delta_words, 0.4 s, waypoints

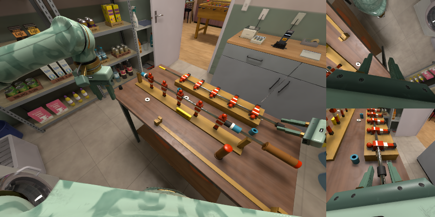R 576 455 274, -51 51 69, 65 -30 70, 40. L -232 311 322, 0 100 -1, -100 0 4, 45. Base. Head 7 50. Camera 522, 0 77 64, 100 0 0

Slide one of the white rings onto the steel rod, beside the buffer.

R left 22 up 43 away 5 tipaway 5 ccw 6 tipright 10 open 11 L right 0 open 1 B500500500 E501500
